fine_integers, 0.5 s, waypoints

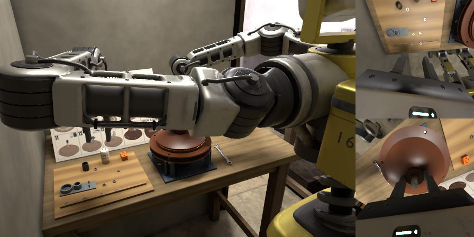R 443 115 139, 0 0 -100, 37 93 0, 46. L 400 390 196, 0 0 -100, -40 -92 0, 42. Base. Camera -254 493 542, 80 -42 -42, -47 -88 -1
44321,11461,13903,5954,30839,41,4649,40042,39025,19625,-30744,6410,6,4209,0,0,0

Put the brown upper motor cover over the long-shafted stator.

44292,11496,12758,5944,30827,51,3847,40012,39022,19643,-30743,6409,1,4209,8,1,1
